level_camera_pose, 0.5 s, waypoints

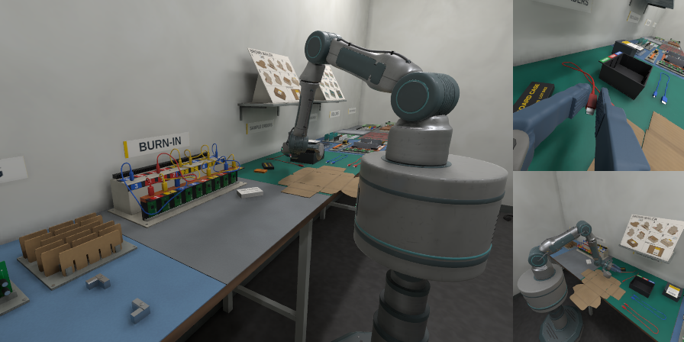R 186 295 1402, 3 38 92, 100 4 -6, 15. Base. Camera 1177, 0 27 96, 100 0 0
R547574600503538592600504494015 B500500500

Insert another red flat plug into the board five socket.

R557555600542539582566549443000
